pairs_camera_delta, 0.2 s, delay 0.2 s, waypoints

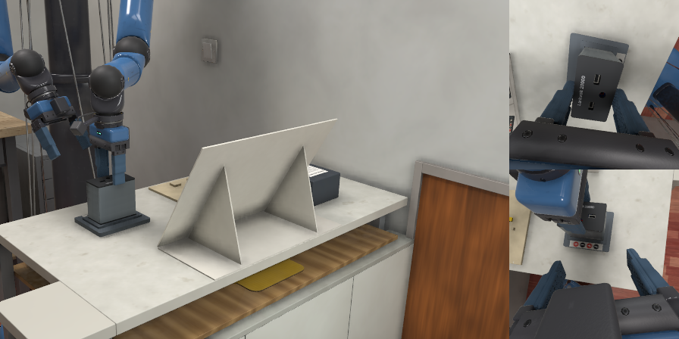R -442 -51 1373, 45 89 3, -46 26 -85, 94. L -340 14 1357, -4 95 31, -71 -24 66, 58. Base. Camera 562, 4 -95 -31

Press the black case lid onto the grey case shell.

R: position x=+0 y=+0 z=+0 rotation rx=+0.1 ry=+0.1 rz=+0.0 | L: position x=+0 y=+0 z=+0 rotation rx=+0.4 ry=+0.0 rz=+0.0 grip=+10 | base forward=+0 left=+0 turn_left=-0.1
